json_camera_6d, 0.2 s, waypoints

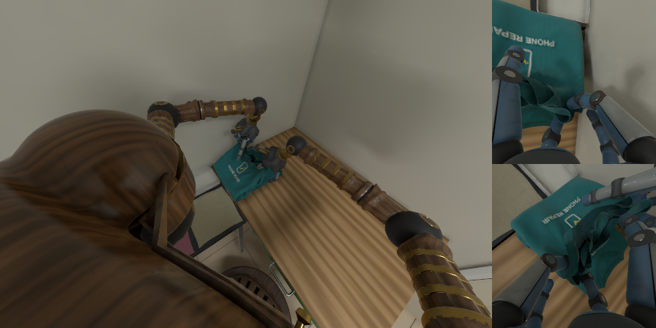R 82 14 901, -43 31 85, 77 -37 53, 2, tips 0 -9 178, 115 0 177, 1 13 179, -80 0 179. L -30 -130 1005, -32 52 79, -94 -27 -20, 0, tips 0 -5 166, 122 0 174, -1 -20 185, -53 0 179. Base. Head 40 50. Camera 1648, 0 -64 -77
{"right": {"position": [0.082, 0.014, 0.901], "rotation": [-0.474, -0.877, 0.080, 0.767, -0.368, 0.525], "gripper": 0.002, "thumb": [0.000, -0.009, 0.178], "index": [0.115, 0.000, 0.177], "middle": [0.001, 0.013, 0.179], "ring": [-0.080, 0.000, 0.179]}, "left": {"position": [-0.030, -0.130, 1.005], "rotation": [-0.115, 0.809, -0.577, -0.941, -0.274, -0.197], "gripper": 0.000, "thumb": [0.000, -0.005, 0.166], "index": [0.122, 0.000, 0.174], "middle": [-0.001, -0.020, 0.185], "ring": [-0.053, 0.000, 0.179]}, "base": [0.000, 0.000, 0.000], "head": [0.697, 0.872]}

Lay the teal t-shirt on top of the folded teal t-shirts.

{"right": {"position": [0.092, 0.015, 0.912], "rotation": [-0.470, -0.878, 0.085, 0.766, -0.358, 0.534], "gripper": 0.000, "thumb": [0.000, 0.003, 0.171], "index": [0.115, 0.000, 0.177], "middle": [0.000, 0.002, 0.173], "ring": [-0.080, 0.000, 0.179]}, "left": {"position": [-0.019, -0.129, 1.018], "rotation": [-0.124, 0.803, -0.583, -0.936, -0.290, -0.199], "gripper": 0.000, "thumb": [0.000, -0.007, 0.164], "index": [0.122, 0.000, 0.174], "middle": [0.000, -0.010, 0.181], "ring": [-0.053, 0.000, 0.179]}, "base": [0.000, 0.000, 0.000], "head": [0.696, 0.872]}
